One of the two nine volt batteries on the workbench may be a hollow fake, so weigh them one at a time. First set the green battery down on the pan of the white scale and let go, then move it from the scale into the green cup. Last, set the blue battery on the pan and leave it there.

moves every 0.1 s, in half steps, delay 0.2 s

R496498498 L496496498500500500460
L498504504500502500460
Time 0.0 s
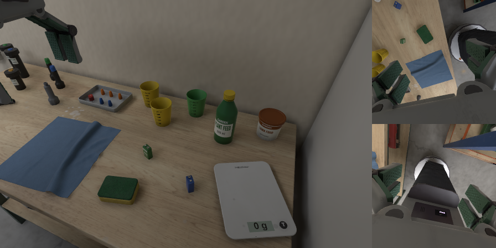C541 R397533238501600500461500408112e346496154 L442537323500600499462499408112e359499377

L505518514499504498460
L512536526498506497460
L518552537498510497460
L521566544498512494477e503542530
L525574549498514494500e500544530
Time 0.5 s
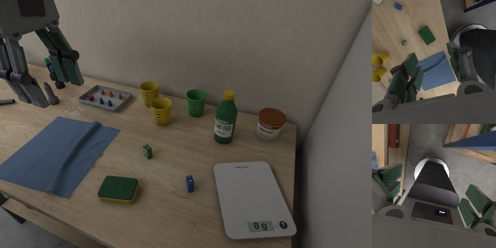C541 R397533238500600500461500408112e346496154 L445544328501600497457498410047e360505381

L524574550498514494500e501544527
L525574552498514494500e500540523
L526574550498514494500e499534518
L528576552498514494500e498530517
L526576553498514494500
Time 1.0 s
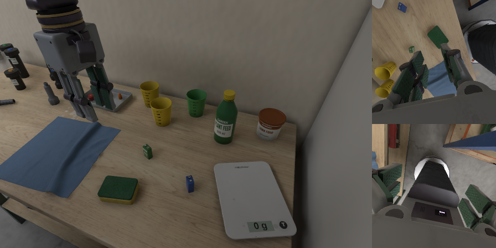C541 R397533238500600500461500408112e346496153 L453566342506600494446498416035e359516388

L526576553498514494500
L526576553498514494500
L526576553498514494500
L525576549498514494500
L523576546498514494500
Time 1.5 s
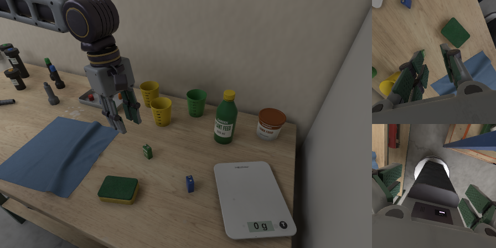C541 R397533238500600500461500408112e346496153 L460585355509599490436498423035e359522391

L518572537498510494500
L511568524
L504556512500502497500
L498538504
L497518500
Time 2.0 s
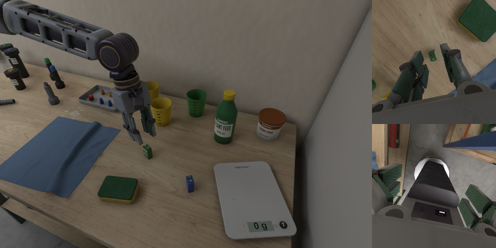C541 R397533238500600500461500408112e346496153 L466607365512598487429499429035e363529393

L497506500
L497498500
hold
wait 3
L496492498
hold
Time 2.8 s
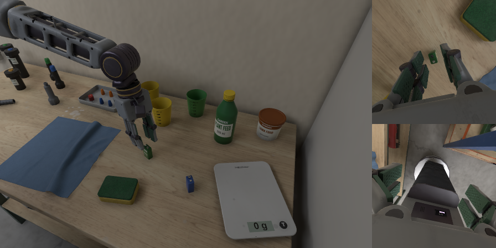C541 R397533238500600500461500408112e346496153 L466610365512598487429500429035e363529393

L496492498
hold
hold
L497512502500498500500
L498528507500496500500
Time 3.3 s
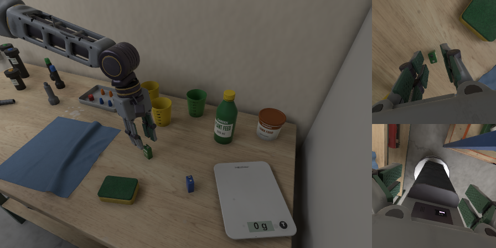C541 R397533238500600500461500408112e346496153 L466610365512598487429500429035e363529393

L498534504
L498532501
L497530500
L497526500
L496514498
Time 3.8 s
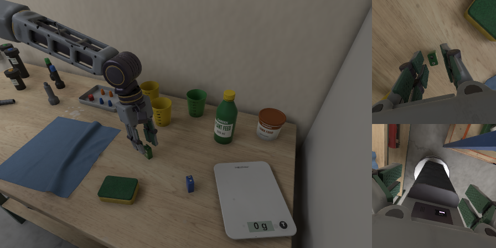C541 R397533238500600500461500408112e346496153 L466617366512598488431499428035e364530393

hold
hold
L497494500502500499475
hold
hold
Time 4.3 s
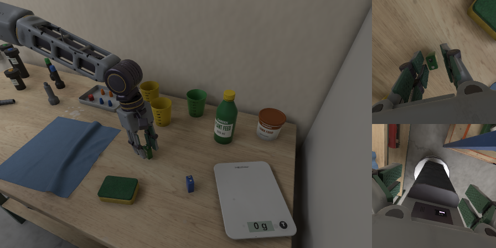C541 R397533238500600500461500408112e346496153 L466621366512598488431500428035e365531393

hold
hold
hold
L497478500500500500493
L499458498
L508434494
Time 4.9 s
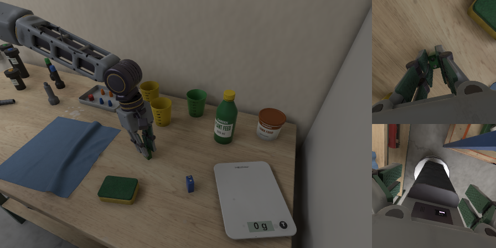C541 R397533238500600500461500408112e346496153 L466621366512599488431500428017e365531393

L519424488
L546434475e540526497
L570456463
L573480461
L564492465
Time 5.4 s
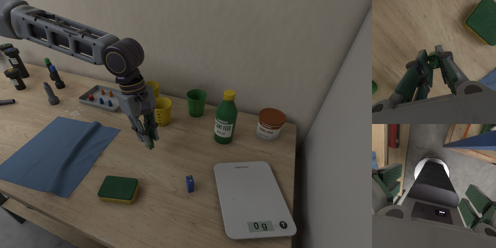C541 R396533238501600500461500408112e346496153 L471606364513598488430500428017e367532393

L555496470
L550496474
L546496475500498497500
L546496475e557580463
L548496473e560562456
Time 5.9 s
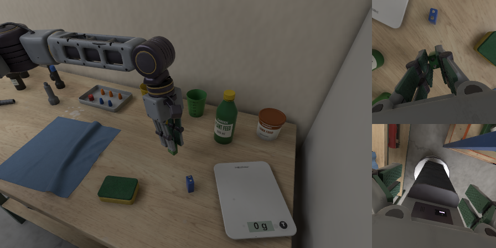C541 R397533238500600500461500408112e346496153 L489604355511599487430499428017e385554390

L554496468e564560445
R497498500 L563498464e573558431
L572496459e579542419
L580494456503500498500e582522409
L584494455e579504403
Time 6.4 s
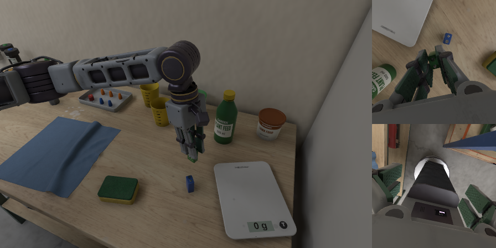C541 R397533238500600500461500408112e346496153 L503604348511598487431498428017e401572377

L577496459
L569496462
L561504468
L550524474
L537540482
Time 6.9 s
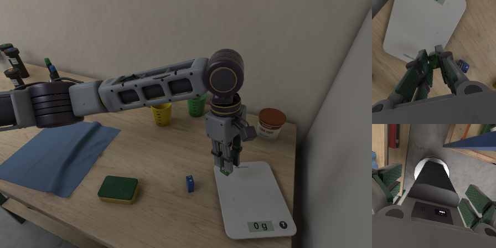C541 R397533238500600500461500408112e345496154 L525604337511599487431498428017e420572353

L518540491
L505528496
hold
L496498501
hold
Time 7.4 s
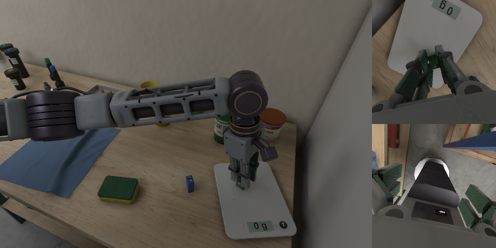C541 R397533238500600500461500408112e345496154 L534614332512599488431499428017e426571341

hold
R498498497
hold
hold
L493496498
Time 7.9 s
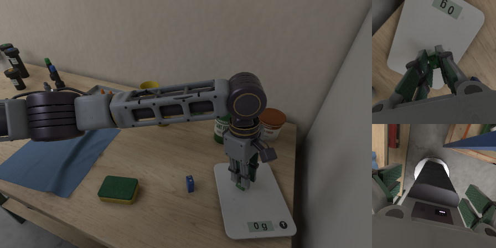C541 R397533238500600500461500408112e345496154 L534614333512599488431500428017e426571341

hold
hold
L496494501
hold
L494498499
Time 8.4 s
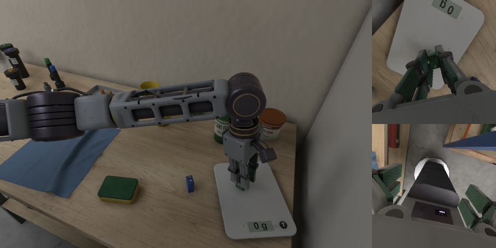C541 R397533238500600500461500408112e345496153 L533614333512599488431500428017e426571342

L493504498
L494506499
L494506499
L494506499
L496506498
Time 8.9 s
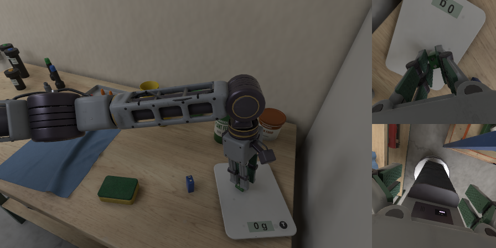C541 R397533238500600500461500408112e345496153 L533616333512599488431500428017e426572342

L496506498
L494496499
hold
hold
L496496498
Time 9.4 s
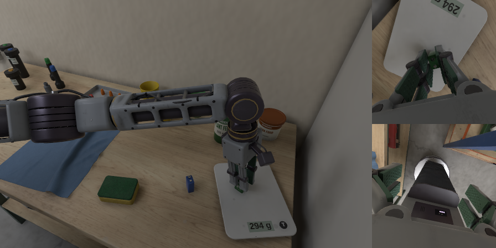C541 R397533238500600500461500408112e345496154 L533617333512599488431500428017e425573342

hold
hold
L496496498500500500519
hold
hold
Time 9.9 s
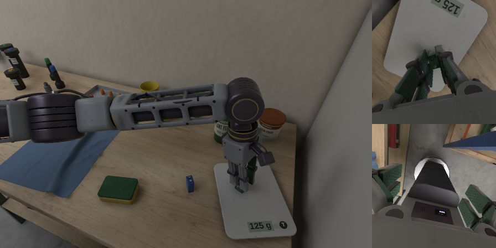C541 R397533238500600500461500408112e346496154 L533617333512599488431500428017e426572342

hold
hold
L494486499
L494474499
L494460499
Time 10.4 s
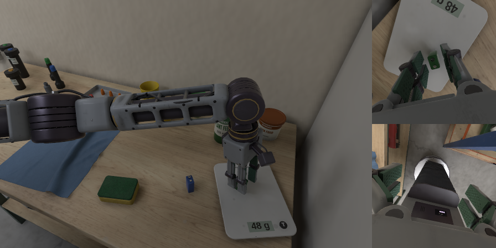C541 R397533238500600500461500408112e345496154 L533617333512599488431500428036e426572342

L494450499
L496452498
L496462498
L496476498
hold
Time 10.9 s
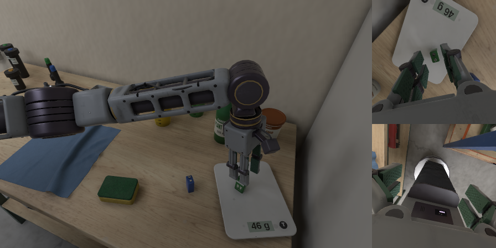C541 R397533238500600500461500408112e345496153 L533607333512599488431500428036e426569341

hold
L493498498
L495512496
L496526498500498497500
L496534498
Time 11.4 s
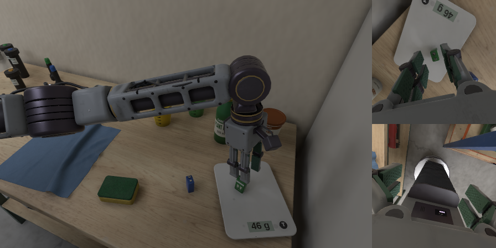C541 R397533238500600500461500408112e345496154 L533606333512599488431500428036e427567341

L496530498
L496526498
L496520498
L494512499
hold
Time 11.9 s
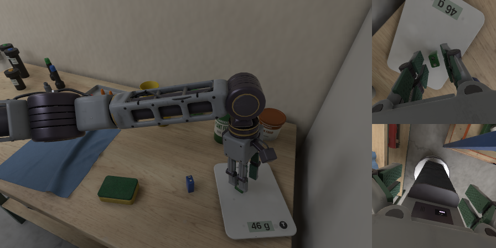C541 R397533238500600500461500408112e345496154 L534615333513598488431500427036e426572342

hold
L494494499500500500475
hold
hold
L496496498
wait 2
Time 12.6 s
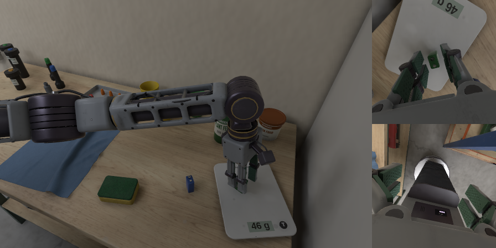C541 R397533238500600500461500408112e345496153 L533616333513598488431500427036e425573342

hold
hold
L494496499500500500492
hold
hold
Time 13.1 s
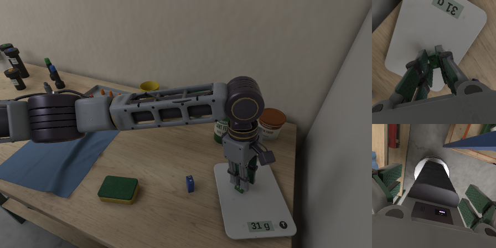C541 R397533238500600500461500408112e345496153 L533616333513598488431500427017e425573342

L496478498
L494456499
L490430503
L483416511500498500500
L471414528500490500500
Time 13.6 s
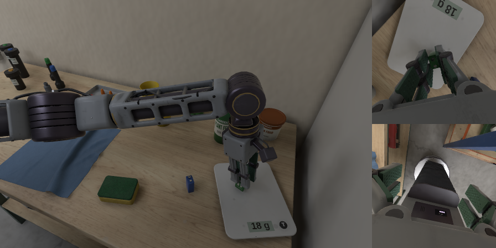C541 R397533238500600500461500408112e345496154 L533612333513598488431500427017e426571342

L453428544500482500500
L439450562500474500500e459506575
L429472572498470501500
L424486579498468501500
L427492582498470501500
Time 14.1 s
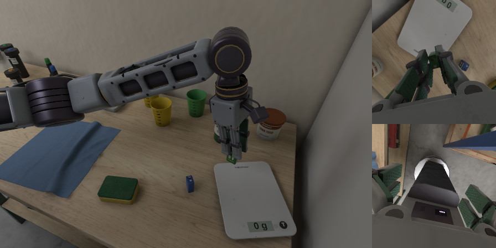C541 R397533238500600500461500408112e346496153 L523593344515598491443502418017e417570360

L435494586498470501500
L443492590498468501500
L452492595498466501500
L464492601498466501500
L478490603500468500500
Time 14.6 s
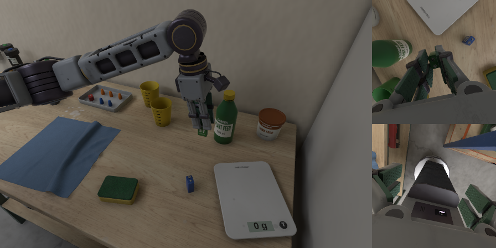C541 R397533238500600500461500408112e345496153 L506591367517598495469501405017e400567379

L488490605500468500500
L501490606500468500500
L509490604502470499500
L512490587504474499500
L511490573504478499500e547496459
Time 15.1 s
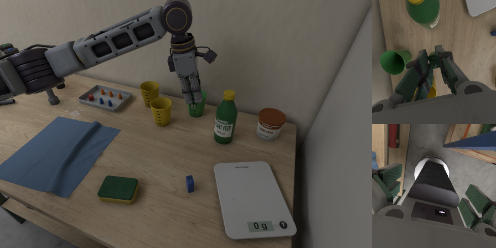C541 R397533238500600500461500408112e346496153 L503590393518598498496499400017e398565381

L509490564504480499500e550492454
L505496552503484500500e541482458
L504502538503488500500e532478466
L503502530503490498500e531478471
L503502530503490498500
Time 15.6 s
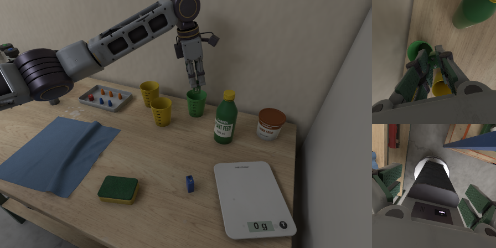C541 R397533238500600500461500408112e345496153 L506590414517599502517499402017e410561371

L501506524503492500500
L499518511503496500500
L497520502
hold
hold
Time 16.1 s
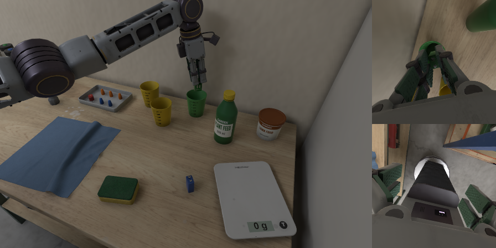C541 R397533238500600500461500408112e345496153 L508594420517599504524500403017e413557366

hold
L494496495
L493502498
L490518503
L486532505
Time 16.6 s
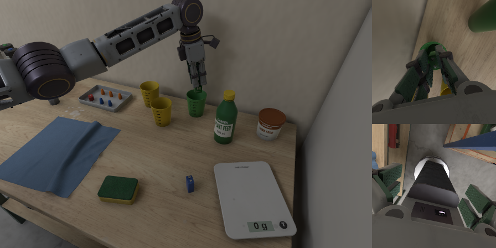C541 R397533238500600500461500408112e345496153 L508595421517598504524500403017e413557367

L486538505
L490536503
L492528499
L494520495
L494516495
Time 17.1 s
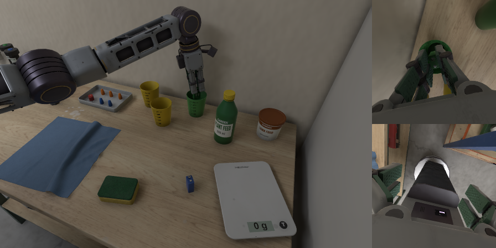C541 R397533239500600500461500408112e346496153 L507603423517598504524500403017e411562369

L495518496
L495518496
L495512496
L494504495
hold
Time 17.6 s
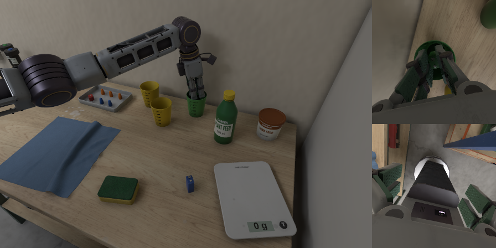C541 R397533238500600500461500408112e345496153 L507610423517598504524500403017e411565369

hold
L493494498
hold
L495496496500500500510
L494496495500500500504
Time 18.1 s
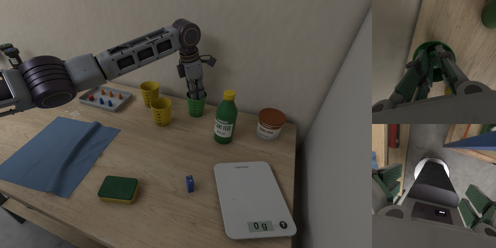C541 R397533238500600500461500408112e345496153 L507611423517598504524500403017e411565369

hold
hold
L493496498
hold
hold
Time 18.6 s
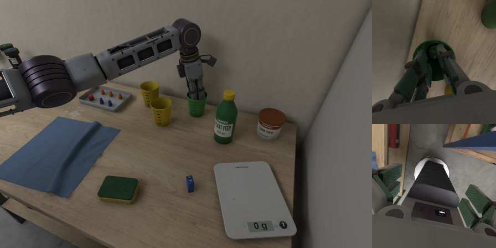C541 R397533238500600500461500408112e345496153 L507611423517598504524500403021e411565369

hold
L492494496500500500492
hold
hold
hold
L495490496
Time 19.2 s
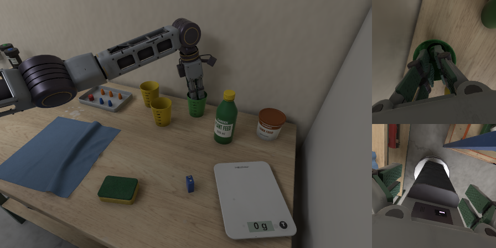C541 R397533238500600500461500408112e346496153 L507610423517599504524500403013e411565369

L492476496
L492462496
L489454496
L488452494
L486456495
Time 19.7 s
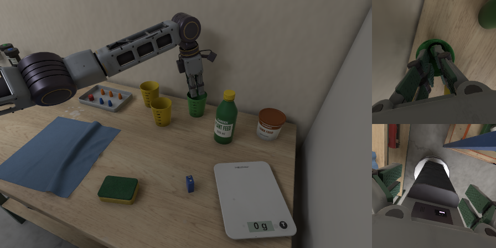C541 R397533238500600500461500408112e346496153 L507605423517598504524500403013e411564369

L489468496
L492482496
hold
hold
hold
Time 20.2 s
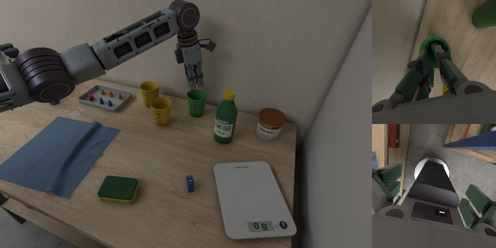C541 R397533238500600500461500408112e346496153 L506598422517599504524500403013e411561369

hold
L492496496
L491496495
hold
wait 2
L495480494500510500523
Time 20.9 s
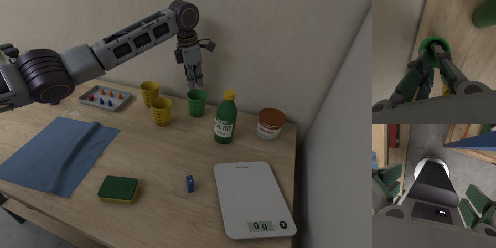C541 R397533238500600500461500408112e346496153 L505598422517599504524500403013e410562370

L493464488500520500500
L492462471500528500500
L492472453502532499500
L492488441500534500500
L490502435500532500500e474526525
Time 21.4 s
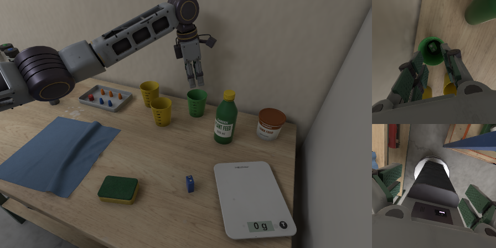C541 R397533238500600500461500408112e345496153 L505593420517599502511500401036e410561370

L491508429498532501500e466512528
L489510423498534501500
L489506417497536500500
L491508416497538500500
L492506418497538500500
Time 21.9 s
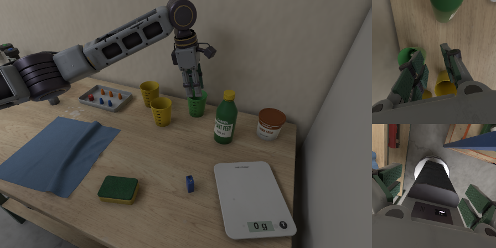C541 R397533238500600500461500408112e345496153 L504593402517598498480501402036e401567378

L492506418498538501500
L492506418498538501500
L492508418498538501500
L490508419498538501500
L492506418498538501500
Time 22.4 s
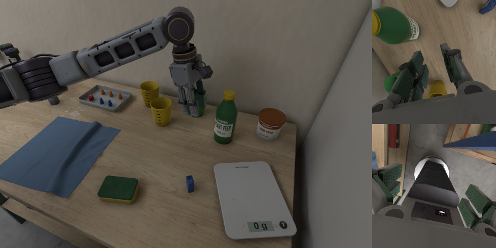C541 R397533238500600500461500408112e346496153 L503595381515599492448501415036e398570380

L492506418498536501500
L492506418497536500500
L490506419497536500500
L490504422500538500500
L493506422500538500500
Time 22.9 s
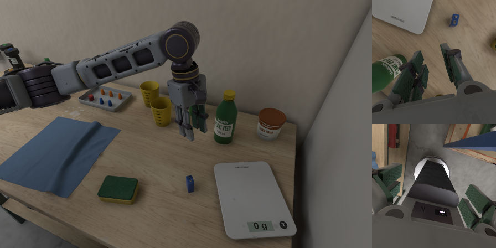C541 R397533238500600500461500408112e346496153 L502598359511598487422500438036e401574377

L493510425500536500500e522512476
L494522436500530500500
L493536452500522500500
L494542469498514501500
L496538485
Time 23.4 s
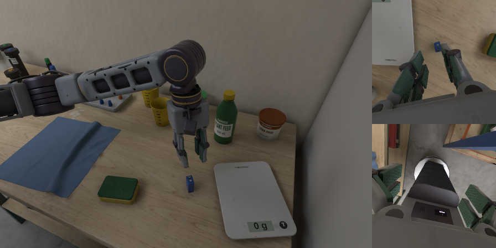C541 R397533238500600500461500408112e346496153 L501602339506599484406500466036e405578372

L496526495
hold
hold
hold
hold
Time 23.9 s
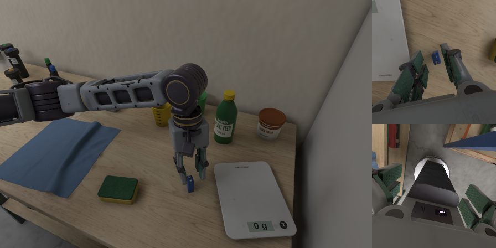C541 R397533238500600500461500408112e346496153 L500611335504598483404500472036e404581371

hold
hold
L500496503
hold
hold
hold
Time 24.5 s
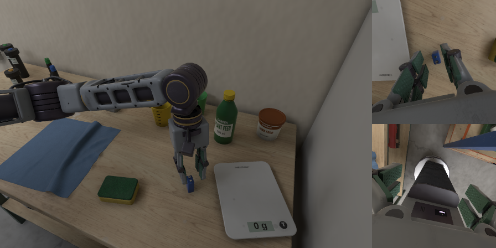C541 R397533238500600500461500408112e346496153 L501611335505598483404500472036e404581371

L493512501
L490526503500498497500
L491532505
L492530503
L496530501
